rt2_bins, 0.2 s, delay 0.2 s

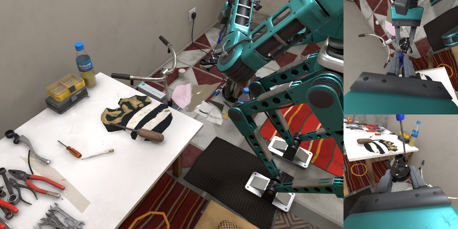R 432 -4 100, 62 75 -24, 77 -52 38, 48. L 402 20 241, 33 -19 -93, -66 65 -37, 13. Camera 15 894 771, 41 -56 -72, -81 -58 -1

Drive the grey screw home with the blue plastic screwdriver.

0 128 128 128 128 128 128 151 130 128 129 106 147 199 243
